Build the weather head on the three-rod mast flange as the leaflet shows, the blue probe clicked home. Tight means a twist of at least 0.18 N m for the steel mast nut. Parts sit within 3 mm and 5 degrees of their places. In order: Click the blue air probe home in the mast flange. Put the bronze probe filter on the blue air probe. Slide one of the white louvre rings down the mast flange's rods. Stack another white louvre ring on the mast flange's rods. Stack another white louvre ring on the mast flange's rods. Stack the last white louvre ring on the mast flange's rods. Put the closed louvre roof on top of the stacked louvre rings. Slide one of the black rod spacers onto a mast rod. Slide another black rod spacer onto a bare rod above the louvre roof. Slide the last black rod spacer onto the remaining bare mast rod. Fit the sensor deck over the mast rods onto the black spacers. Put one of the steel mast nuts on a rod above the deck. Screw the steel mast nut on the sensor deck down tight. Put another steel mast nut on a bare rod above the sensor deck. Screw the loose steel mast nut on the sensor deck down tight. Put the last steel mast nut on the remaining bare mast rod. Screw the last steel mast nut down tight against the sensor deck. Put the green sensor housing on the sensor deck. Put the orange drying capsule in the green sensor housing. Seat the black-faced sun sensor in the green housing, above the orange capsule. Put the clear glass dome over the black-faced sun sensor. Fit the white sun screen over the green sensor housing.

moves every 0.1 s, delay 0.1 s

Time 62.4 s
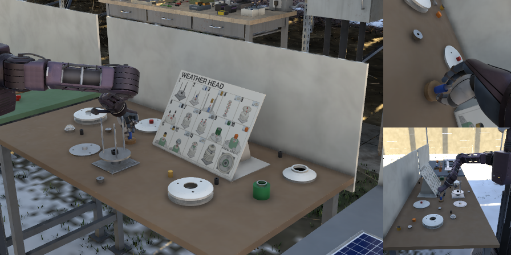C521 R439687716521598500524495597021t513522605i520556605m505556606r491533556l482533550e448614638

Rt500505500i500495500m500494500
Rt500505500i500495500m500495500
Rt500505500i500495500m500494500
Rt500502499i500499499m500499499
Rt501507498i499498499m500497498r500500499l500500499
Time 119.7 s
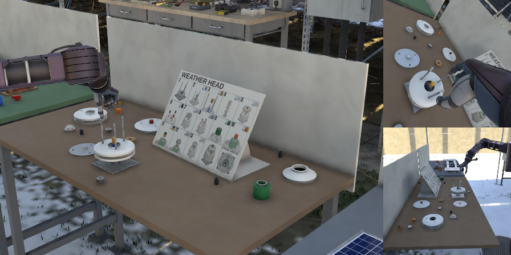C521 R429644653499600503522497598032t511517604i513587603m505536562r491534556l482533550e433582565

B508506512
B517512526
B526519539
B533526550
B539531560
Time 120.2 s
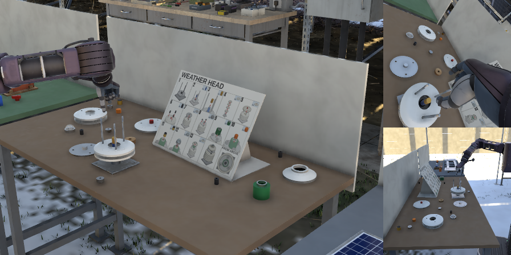C521 R428644671499600503513497599032t511517604i513587603m505536562r491534556l482533550e439582580

B542534567
B545536572
B547538575
B546538574
B544536570
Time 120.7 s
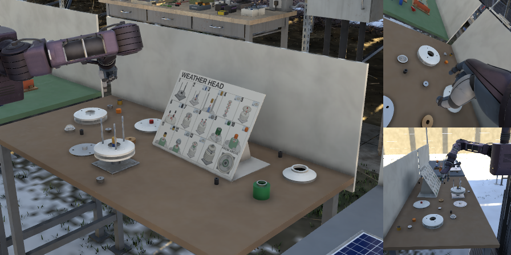C521 R419645720498600502489497599032t511517604i513587603m505536562r491534556l482533550e451582639

R497499498500500500500 B541533565
R498498497 B536529557
B530523547
B523517535
B514510522
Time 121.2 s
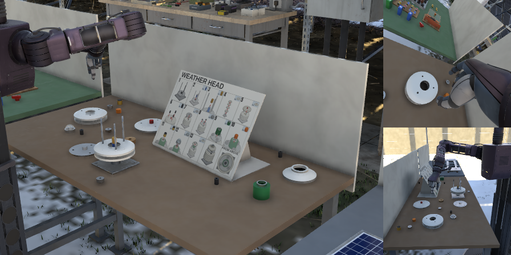C521 R397645767497600501465498594032t511517604i513587603m505536562r491534556l482533550e449582692

B506504509
hold
hold
hold
hold
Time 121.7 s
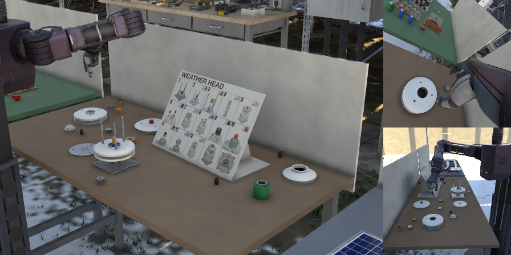C521 R394644771497600502463497593032t511517604i513587603m505536562r491534556l482533550e448582701

hold
hold
hold
R501512499501495500500t502483500i500491502
R503525500501490500500
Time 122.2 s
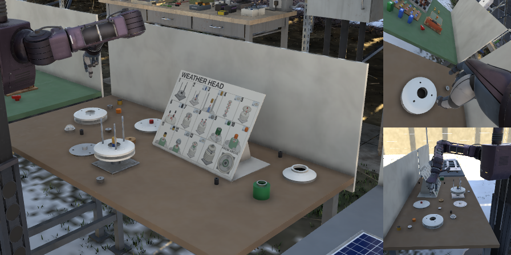C521 R394644771497600501463498593032t511517604i513587603m505536562r491534556l482533550e447582701

R506534501501486500500
R507538502501484500500t500494500
R507541501502483500500
R506541501502483500500
R507540501502483499500
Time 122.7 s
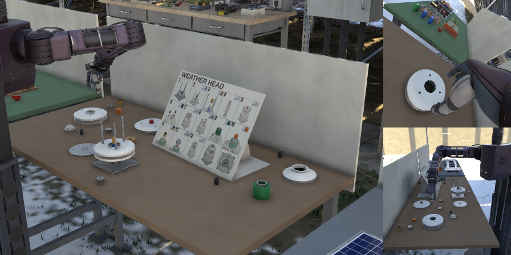C521 R398662772496600502441496580045t513500605i513579605m505536562r491534556l482533550e448592703

R507538501502484499500
R504533500501489499500
R501525499501494500500
R500513499501497500500e497510502
R499504500
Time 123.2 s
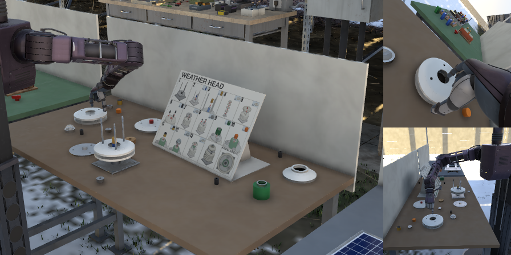C521 R401681772496600503424495565045t512500605i513579605m505536562r491534556l482533550e446609703

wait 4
R499499499
hold
hold
R499499500
hold
hold
R499509500500500499500
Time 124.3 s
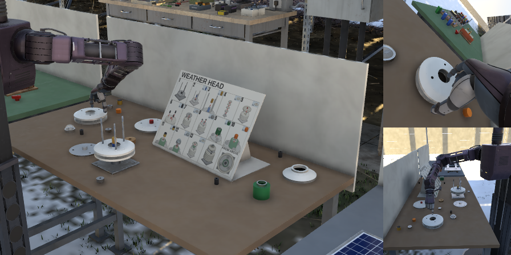C521 R401682772496600504423494564045t512500605i513579605m505536562r491534556l482533550e445610704

R498519500
R498522500499499499500
R499518500
R499511499500500500500
hold
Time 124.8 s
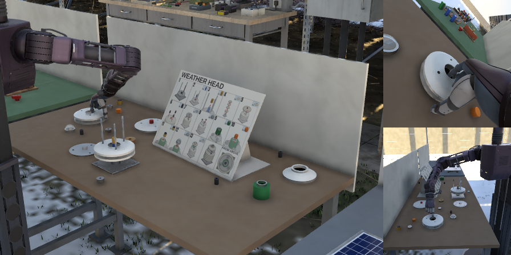C521 R401689773497600503423496563045t512500605i513579605m505536562r491534556l482533550e443615705

hold
hold
R498499501
hold
R498500501
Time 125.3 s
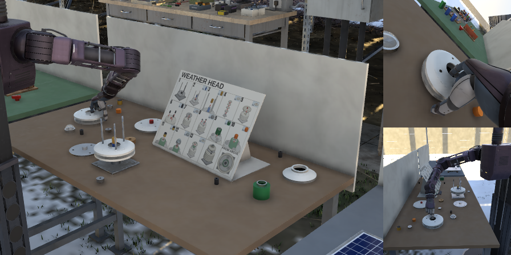C521 R401691772496600503423495564045t512500605i513579605m505536562r491534556l482533550e443616704

hold
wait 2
Rt501507500
Rt502514501
Rt501513501
Rt501513500
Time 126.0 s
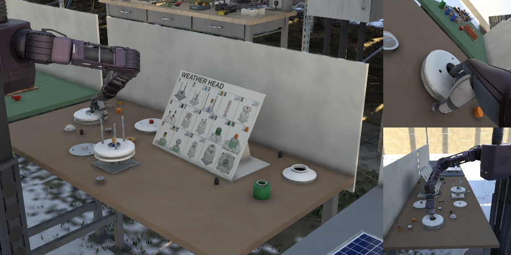C521 R401691773496600503423495564040t513505605i513579605m505536562r491534556l482533550e443616705

Rt501513499
Rt501513499
Rt502513498
Rt502513498
Rt501513497
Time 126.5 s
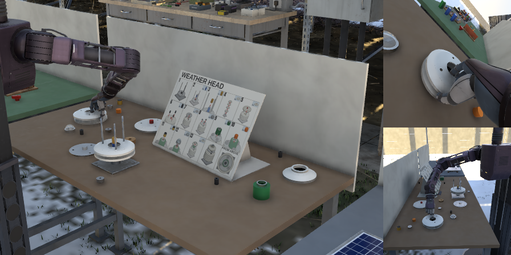C521 R401691773496600503423495564022t515523605i513579605m505536562r491534556l482533550e443616705

Rt499513497
Rt498513497
Rt498513496
R499497499500499500500t499513496
R498488497500496500500t500513496
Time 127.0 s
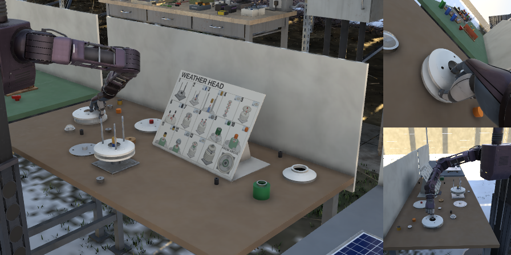C521 R401691773496600503423495564018t514531604i513585604m505536562r491534556l482533550e443616705

R498477494500492500500
R498467491500487499500
R498461489500484499500e509479494
R498456489500483500500e508477496
R497456489499483500500e506479497
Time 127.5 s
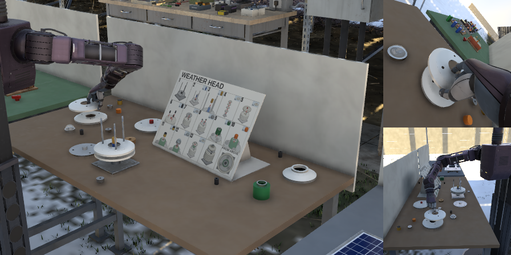C521 R401681770497600503415496552017t513532604i513587603m505536562r491534556l482533550e446610703

R497456489499482500500e505481496
R497456489500482500500e504481497
R497456489500483500500e503481498
R498456489499483499500e501479501
R498460489499484499500e500481502
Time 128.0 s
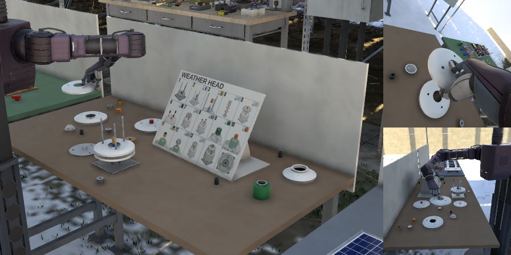C521 R400655764497600502402496520016t513532604i513587603m505536562r491534556l482533550e448599701

R497465491499486500500e499485502
R497474493499490500500e499488501
R498482496500493500500
R499491498
hold
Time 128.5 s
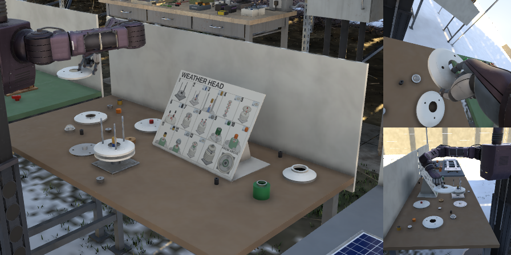C521 R400639759497600500400497497016t513532604i513587603m505536562r491534556l482533550e448591702

hold
R498500499
hold
B500500499
B497497493
